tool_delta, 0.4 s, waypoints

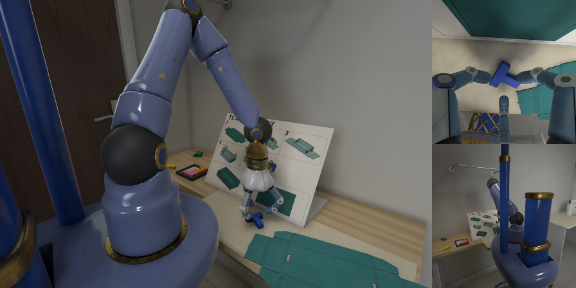R 107 407 563, 1 100 0, 32 0 -95, 47, tips 0 -31 133, 28 16 132, -28 16 133. Base. Camera 439, -1 32 95, 100 3 0

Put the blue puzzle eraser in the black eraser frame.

R496498514500500500490t500504500i496497501m505497500 B500500500
